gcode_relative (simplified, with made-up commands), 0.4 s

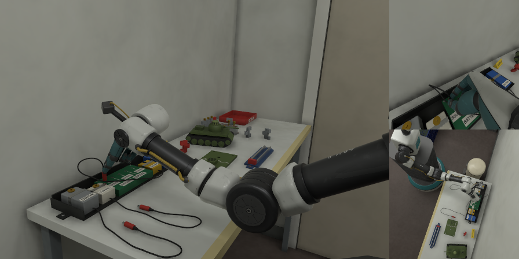R 771 -252 67, 42 35 -84, 64 -77 0, 0, tips 15 38 124, 16 53 125, 7 44 66, -10 40 58, -21 40 53. Base. Camera 190 318 406, 46 -85 -27, -88 -48 3

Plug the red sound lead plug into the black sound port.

G91 G1 X-1.5 Y-0.9 Z-6.4
M100 (middle) 0.0 1.1 -2.1
M100 (little) -0.2 0.3 -1.1
